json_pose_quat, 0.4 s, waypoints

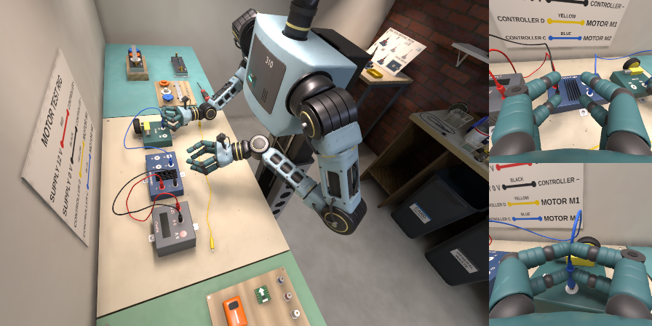R 392 -253 91, 98 21 5, 21 -98 -4, 0, tips 19 -5 110, 19 6 108, -19 9 107, -19 -9 107. L 317 43 155, 91 -26 -33, -24 -97 9, 25, tips 18 21 131, 19 -20 131, -19 -21 131, -19 21 131. Base. Camera 422 521 703, -36 -57 -74, -92 35 18
{"right": {"position": [0.392, -0.253, 0.091], "rotation": [0.089, -0.687, -0.059, -0.719], "gripper": 0.000, "thumb": [0.019, -0.005, 0.110], "index": [0.019, 0.006, 0.108], "middle": [-0.019, 0.009, 0.107], "ring": [-0.019, -0.009, 0.107]}, "left": {"position": [0.317, 0.043, 0.155], "rotation": [0.108, 0.811, -0.072, 0.571], "gripper": 0.025, "thumb": [0.018, 0.021, 0.131], "index": [0.019, -0.020, 0.131], "middle": [-0.019, -0.021, 0.131], "ring": [-0.019, 0.021, 0.131]}, "base": [0.000, 0.000, 0.000]}

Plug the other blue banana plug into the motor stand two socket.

{"right": {"position": [0.391, -0.253, 0.082], "thumb": [0.019, 0.001, 0.105], "index": [0.019, -0.001, 0.104], "middle": [-0.019, 0.005, 0.105], "ring": [-0.019, -0.004, 0.105]}}
